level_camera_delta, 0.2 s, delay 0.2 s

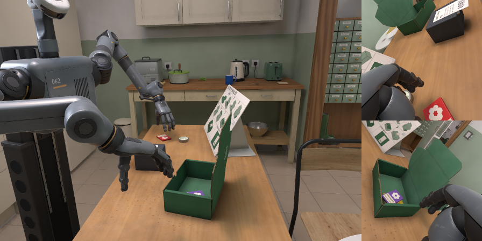R -102 332 589, 11 99 7, 85 -13 51, 94, tips 17 -9 123, 29 101 125, 6 102 125, -18 102 121. L -113 448 1346, 0 100 0, -51 -1 86, 96, tips 17 12 122, 29 -103 125, 6 -105 125, -18 -105 121. Base. Camera 522, -1 30 95, 100 3 0

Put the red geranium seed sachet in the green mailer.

R500500500500500500501t500499500i500500500m500500500r500500500 L501515498t500500500i500498499m500499500r500500500 B500500500
